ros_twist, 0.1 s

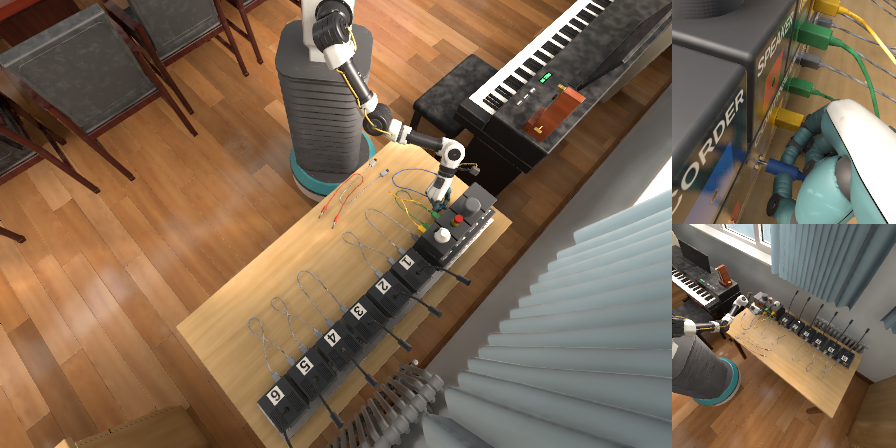R 507 -577 33, 35 -29 -89, -65 -76 0, 1, tips 17 35 106, 19 56 108, 7 45 63, -10 43 56, -22 42 51. Base. Camera 151 -1120 1199, -4 34 -94, 99 12 0

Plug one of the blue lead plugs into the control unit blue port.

twist: {linear: {x: 0.013, y: -0.012, z: -0.002}, angular: {x: 0.00, y: 0.00, z: 0.00}}
gripper: {position: 0.000}
thumb: {thumb_x: 0.000, thumb_y: 0.000, thumb_z: 0.000}
index: {index_x: 0.000, index_y: 0.000, index_z: 0.000}
middle: {middle_x: 0.000, middle_y: 0.000, middle_z: 0.000}
ring: {ring_x: 0.000, ring_y: 0.000, ring_z: 0.000}
little: {little_x: 0.000, little_y: 0.000, little_z: 0.000}
cmd_vel: {linear: {x: 0.000, y: 0.000}, angular: {z: 0.00}}
